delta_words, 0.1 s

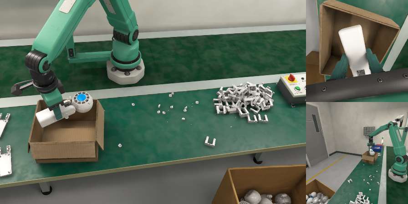R -263 781 677, 4 100 8, -56 -4 83, 42. Camera 952, 5 73 69, 100 -7 0

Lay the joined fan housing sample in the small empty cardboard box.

R down 48 tipaway 0 close 10
